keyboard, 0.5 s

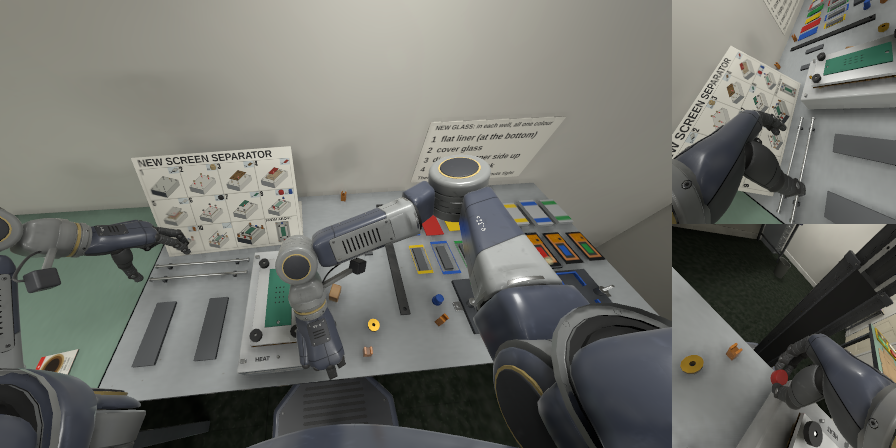R -12 536 84, 0 100 0, 33 0 -95, 18, tips 15 29 124, 24 61 125, 6 62 125, -9 41 58, -21 40 52. L -393 450 247, 0 100 0, -69 0 -72, 86, tips 15 4 125, 23 -97 126, 7 -97 125, -10 -40 66, -22 -39 60. Base. Head -6 52. Camera 623, 0 78 62, 100 0 0

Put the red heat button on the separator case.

R> a26 r24 s3 e20 x15 ring -1 1 -1 little 0 1 -1 L> x1
